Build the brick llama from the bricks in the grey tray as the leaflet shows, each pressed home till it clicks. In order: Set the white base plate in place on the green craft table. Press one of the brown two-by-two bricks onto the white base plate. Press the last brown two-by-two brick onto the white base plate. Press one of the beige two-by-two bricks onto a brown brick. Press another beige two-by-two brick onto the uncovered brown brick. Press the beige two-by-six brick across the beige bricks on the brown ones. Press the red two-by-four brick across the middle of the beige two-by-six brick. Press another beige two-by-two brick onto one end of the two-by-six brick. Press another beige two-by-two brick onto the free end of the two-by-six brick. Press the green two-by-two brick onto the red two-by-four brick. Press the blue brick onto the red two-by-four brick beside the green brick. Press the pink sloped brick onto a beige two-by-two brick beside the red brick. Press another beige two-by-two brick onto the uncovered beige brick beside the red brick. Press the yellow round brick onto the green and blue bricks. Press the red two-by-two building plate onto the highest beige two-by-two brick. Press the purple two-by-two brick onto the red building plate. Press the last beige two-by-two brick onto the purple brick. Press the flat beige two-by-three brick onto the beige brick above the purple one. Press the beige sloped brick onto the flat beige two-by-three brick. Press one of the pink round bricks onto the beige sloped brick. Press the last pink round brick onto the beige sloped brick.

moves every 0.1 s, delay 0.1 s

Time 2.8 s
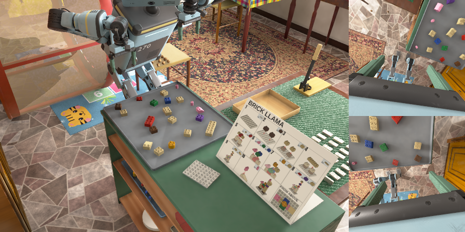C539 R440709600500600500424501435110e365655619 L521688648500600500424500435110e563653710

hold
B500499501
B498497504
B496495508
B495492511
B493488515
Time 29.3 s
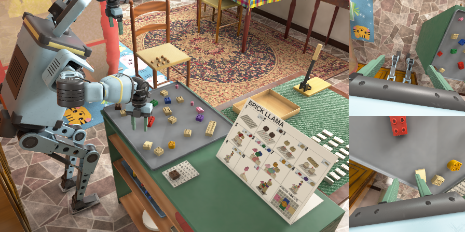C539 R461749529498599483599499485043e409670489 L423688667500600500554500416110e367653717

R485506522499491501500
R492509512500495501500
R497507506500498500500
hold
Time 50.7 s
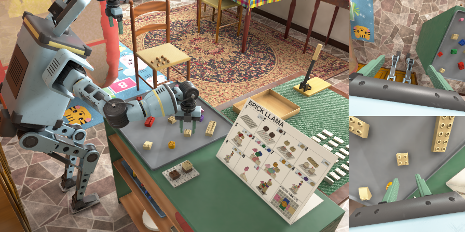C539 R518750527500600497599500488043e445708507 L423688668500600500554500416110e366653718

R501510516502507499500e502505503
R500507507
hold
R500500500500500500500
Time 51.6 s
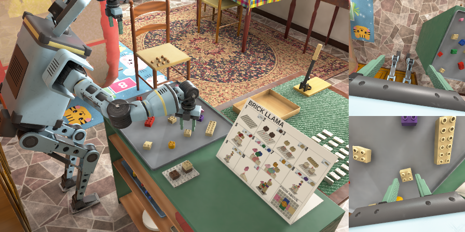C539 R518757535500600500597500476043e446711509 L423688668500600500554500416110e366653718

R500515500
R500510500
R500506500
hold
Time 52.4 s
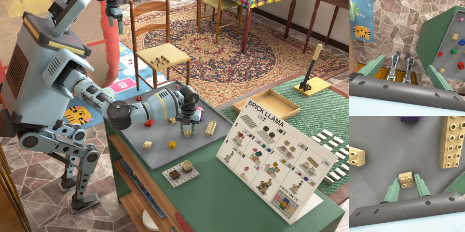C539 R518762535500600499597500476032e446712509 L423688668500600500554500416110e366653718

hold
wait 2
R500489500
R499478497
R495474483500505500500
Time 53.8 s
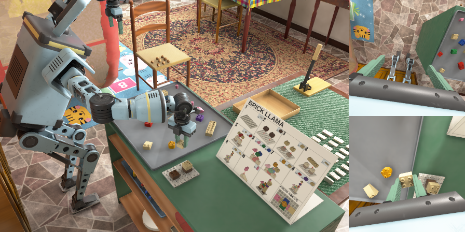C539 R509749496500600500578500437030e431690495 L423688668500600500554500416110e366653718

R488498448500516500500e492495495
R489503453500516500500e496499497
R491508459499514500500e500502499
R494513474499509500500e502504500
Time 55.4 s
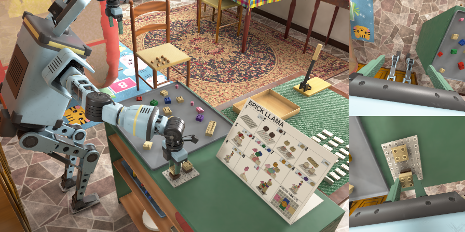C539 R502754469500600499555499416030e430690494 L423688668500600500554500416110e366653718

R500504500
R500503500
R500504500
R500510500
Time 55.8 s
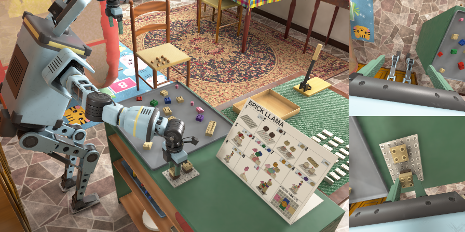C539 R502756469500600499555499416030e430690494 L423688668500600500554500416110e366653718

R500516500
R500515500
hold
hold
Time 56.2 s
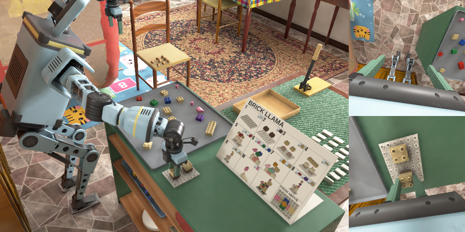C539 R502757469501600499554499416030e430691494 L422688669500600500554500416110e366653718

R500508500
R500502500500500501513
R500500500
hold
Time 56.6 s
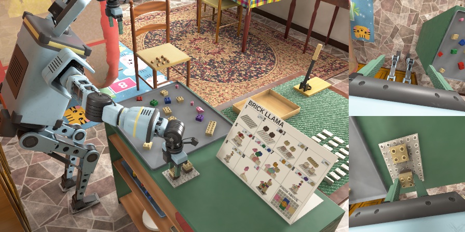C539 R502757469500600499554499416043e430691494 L423688668500600500554500416110e367653718

hold
R500498500
R500491500
R501483502500499500500
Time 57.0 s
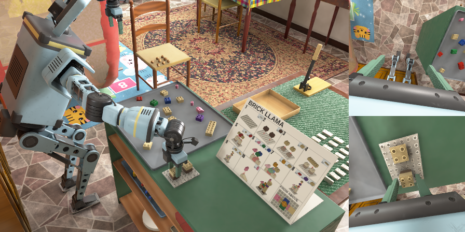C539 R502755469500600499554499416043e430690494 L423688668500600500554500416110e366653718

R505481511500493500500
R509484521500487500500
R512491527500484500500
R514496529500483500500
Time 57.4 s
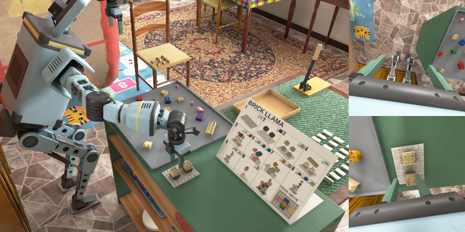C539 R505749475500600499565499424043e430690494 L422688668500600500554500416110e366652718

R514499529500483500500
R514500530500484500500
R514500530500484500500
R514501530500483500500
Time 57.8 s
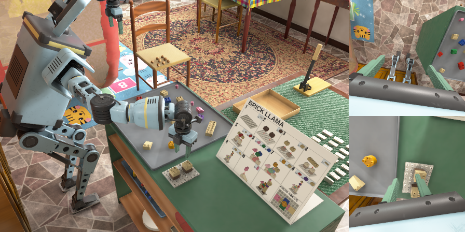C539 R511748489500600499582500443043e434695497 L423688668500600500554500416110e366652718

R514503529500484500500
R513504527500485500500
R509507520500489500500
R505509512500493500500
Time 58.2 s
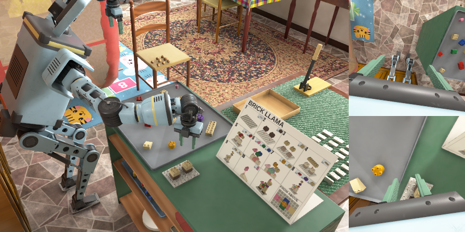C539 R518750502500600499594500465043e441704503 L423688668500600500554500416110e366652718

R502507505
hold
hold
hold
B503502500
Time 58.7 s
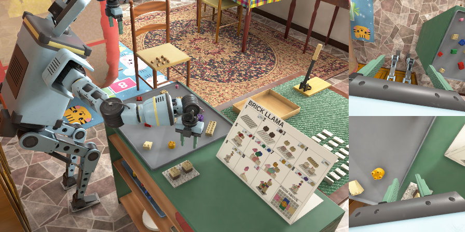C539 R518752503500600499595500468043e442704503 L423688668500600500554500416110e366653718

B512509500
R501500501 B525517500
R502499504500500500500 B536524500
B542528500
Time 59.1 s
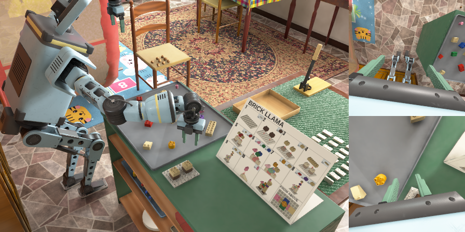C539 R523752513500600500595500468043e446704514 L427688678500600500554500416110e371652729

B542528500
B538525500
B529520500
B518512500
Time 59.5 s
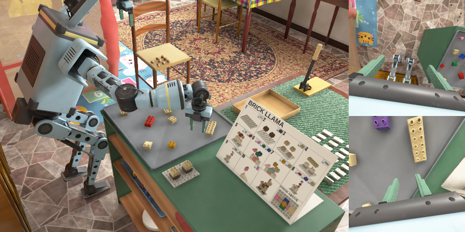C539 R530752531500600499595500468043e453705529 L434688696500600500554500416110e377653744

B509504500
B513499500
B527499500
B538500500
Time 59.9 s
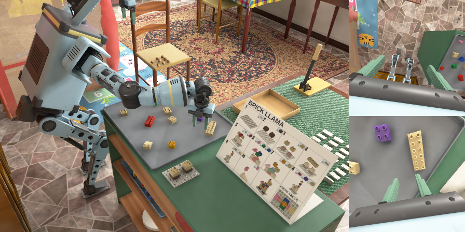C539 R535751536500600500595500468043e460704537 L439687700501600500554500416110e384652752

B540500500
B530500500
hold
hold
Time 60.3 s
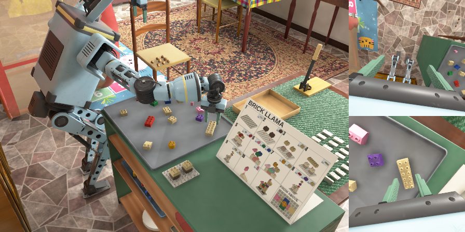C539 R548752544499600499595500468043e470705544 L452689710499600499554500416110e395653759

R496498498
hold
hold
hold
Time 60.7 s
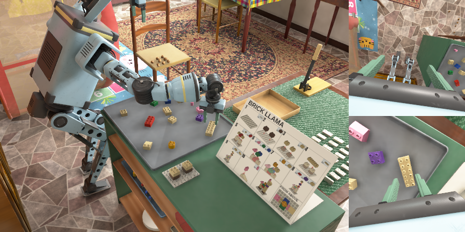C539 R546752543500600499595500468043e469704543 L450688708500600500554500416110e394652758

hold
hold
hold
R501502500
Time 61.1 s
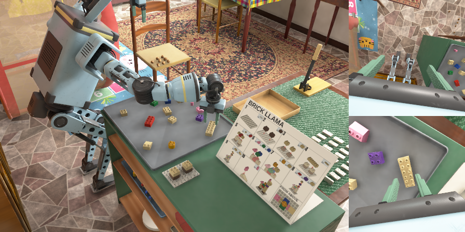C539 R546752543500600499595500468043e470704543 L451688708500600500554500416110e394653758

R501509501
R501518501
R501521501
R501519501
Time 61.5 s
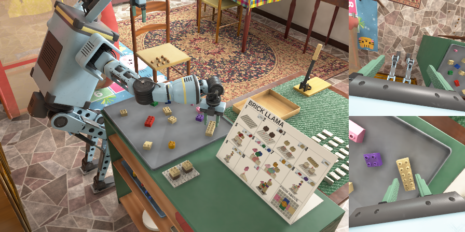C539 R547757544500600499595500468043e470705544 L451688708500600500554500416110e395653759

R500513500
R500507500
hold
hold
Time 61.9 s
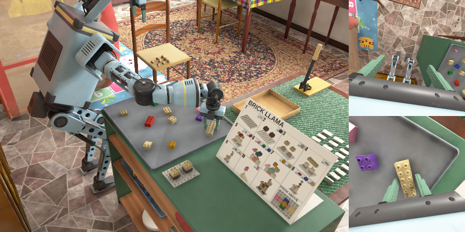C539 R547762544500600499595500468043e470707544 L451688708500600500554500416110e395653759

R500500499500499500460
R500500499500499500460
R500500500500500500467
hold
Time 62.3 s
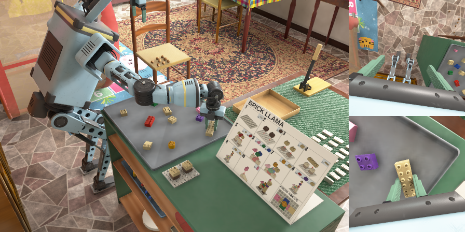C539 R547762544500600499595500468030e470707544 L451688708500600500554500416110e395653759

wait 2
R500490500
R500479500
R500470499
R500466500
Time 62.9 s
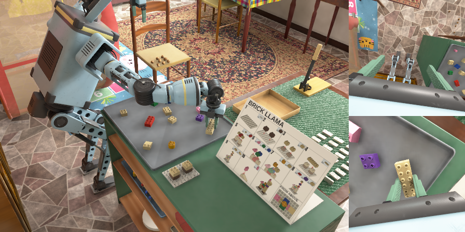C539 R547756544500600499595500468030e470705544 L451688708500600500554500416110e395653759

R500469500
R499476500
R500487500
R500496500
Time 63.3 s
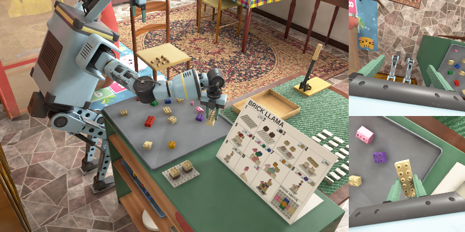C539 R547744544500600500595500468030e471704545 L451688708500600500554500416110e395653758

hold
hold
B499500500
B490500500
B476500500
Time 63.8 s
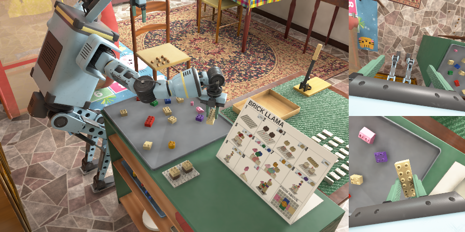C539 R547744544500600499595500468030e470704544 L450688708500600500554500416110e393653758

B464501500
B461501500
B469500500
B485499500
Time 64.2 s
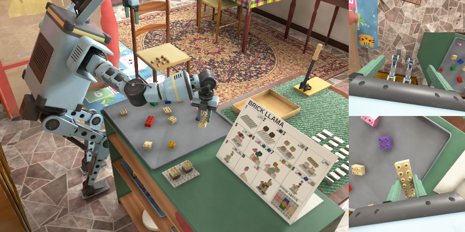C539 R533743535500600500595500468030e457704536 L437688700500600500554500416110e380652750

B492496500
B487489500
B475481499
B464474499
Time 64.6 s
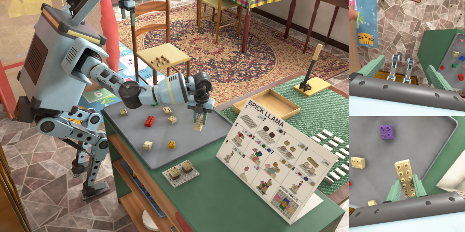C539 R531744531499600499595500468030e454704529 L435689696500600499554499416110e377653742

B459471499
B459471499
B464475499
B473481500
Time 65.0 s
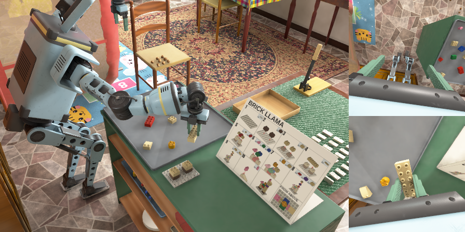C539 R523744511500600500595500468030e448704513 L427688676500600500554500416110e372652727

B484489500
hold
hold
hold
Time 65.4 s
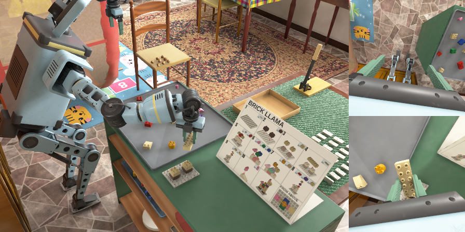C539 R519744502500600500595500468030e444704504 L424688667500600500554500416110e368652718

hold
hold
hold
hold
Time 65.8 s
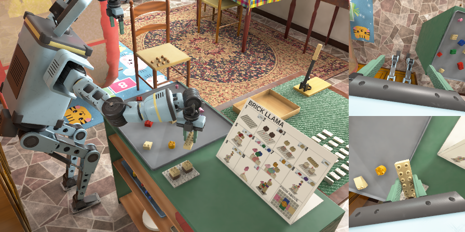C539 R519744502500600500595500468030e444704504 L424688668500600500554500416110e368653718

R497500492500506500500
R494501483500511500500
R492501477500515500500
R492502476500516500500
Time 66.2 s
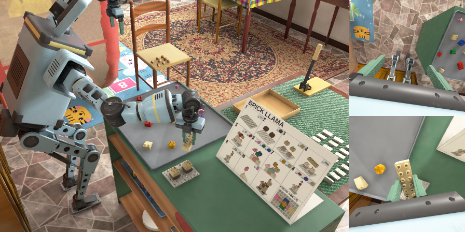C539 R518744498500600500591500458030e441702502 L424688668500600500554500416110e368653718

R491502475500517500500
R491502475500517500500
R491502474500517500500
R491502474500516500500
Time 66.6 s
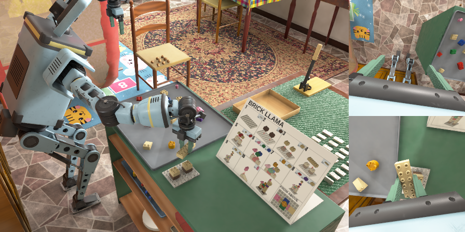C539 R514745488500600499579500438030e438699499 L424688668500600500554500416110e368653718

R491503475500516500500
R492505477500516500500
R494507482500513500500
R496509488499508500500
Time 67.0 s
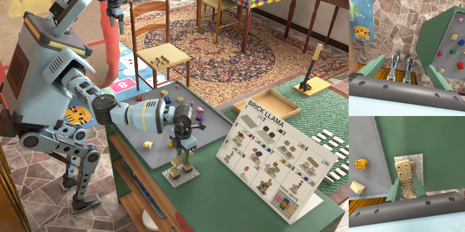C539 R510746477500600500561500421030e436696497 L424688668500600500554500416110e368653718

R498506494
hold
hold
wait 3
R500503501501500500500
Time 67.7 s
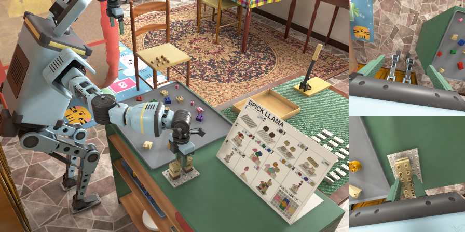C539 R509749474500600499555499416030e435695496 L424688668500600500554500416110e368653718

R500506501
R500506500
R500504500
R500503500
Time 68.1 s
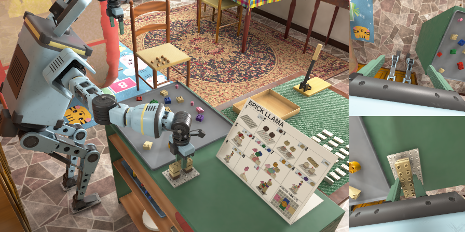C539 R509751474500600500555500416030e435695496 L424688668500600500554500416110e368653718

R500504500
R500511500
R500517500
R500518500
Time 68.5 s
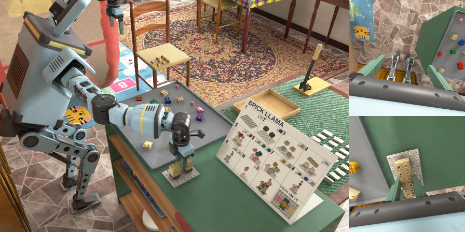C539 R509752474501600499555499416030e435695496 L423688668500600500554500416110e368652718

hold
hold
R500508500
R500502500500500501513
R500500500
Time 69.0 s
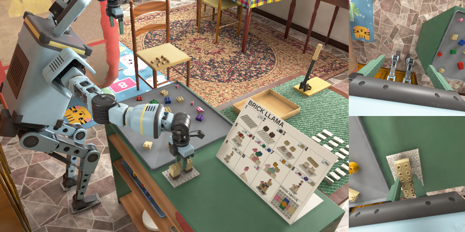C539 R509752474501600499555499416030e435695496 L424688668500600500554500416110e368653718

hold
hold
R500498501
R500490501
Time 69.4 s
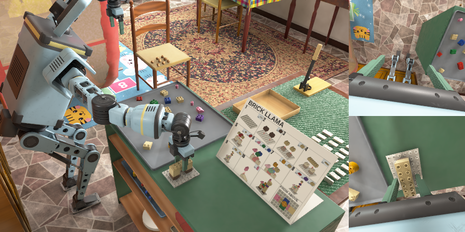C539 R509752474500600499555499416043e435695496 L424688668500600500554500416110e368653718

R499481504500499500500
R492480518500495500500
R485487533500491500500
R479495542500490500500
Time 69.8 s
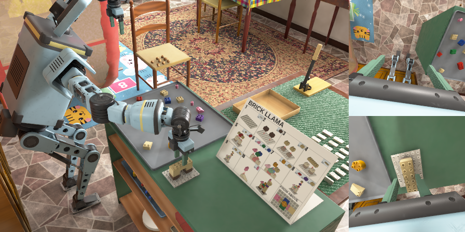C539 R508746477500600499558499418043e432690495 L424688667500600500554500416110e368653718

R477502547501489500500e477478491
R476505549501488500500
R477505549501488500500
R477504548500488501500
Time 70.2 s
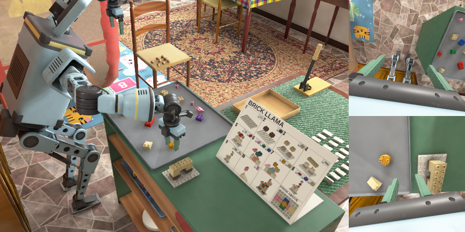C539 R497746500501600499572499431043e421678491 L424688667500600500554500416110e368653718

R477505549500488501500
R478505548501489500500
R478504548501489500500
R478504548501488500500
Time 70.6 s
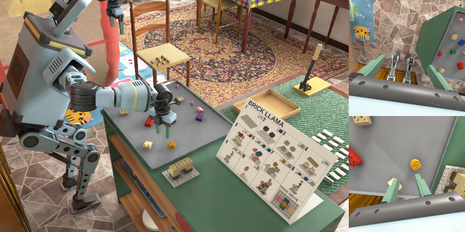C539 R489747518501600499582499442043e419676491 L424688668500600500554500416110e368653718

R478505548500488500500
R478505548500488501500
R479505546501489501500
R480506543501490500500
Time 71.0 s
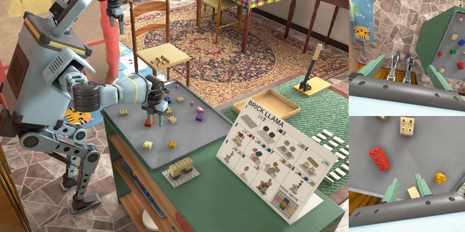C539 R478750543500600500592500460043e424679492 L424688668500600500554500416110e368653718

R482507538500490500500
R488510526500493500500
R494511515501496500500
R497507507
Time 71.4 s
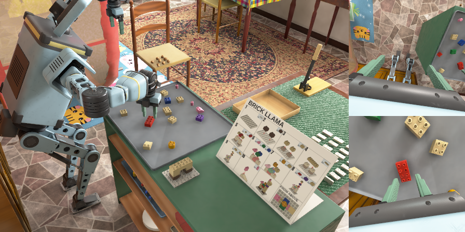C539 R472753556500600500596500471043e429685493 L424688668500600500554500416110e368653718

hold
hold
hold
R501507500499500501500
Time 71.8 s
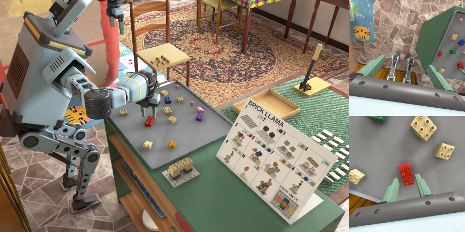C539 R472754558500600501596500473043e430687494 L424688668500600500554500416110e368653718

R501514500
R500516500
R499514500
R500510500
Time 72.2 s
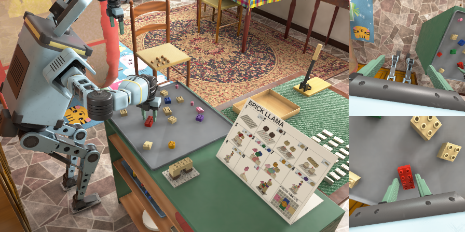C539 R472760558499600500596501473043e431689494 L424688668500600500554500416110e368653718

R500506500
hold
hold
R500500500500500500460
